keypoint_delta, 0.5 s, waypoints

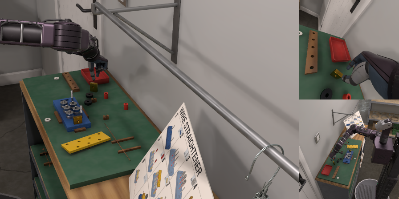R -193 751 1579, 0 100 0, 36 0 93, 10, tips 13 23 105, 13 55 105, 5 37 63, -8 34 55, -18 33 50. Base. Camera 841, 1 47 88, 100 -3 0

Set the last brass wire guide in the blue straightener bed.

R491523503498500495502500503t500501500i500500500m500500500r500500501l500500500 B500500500
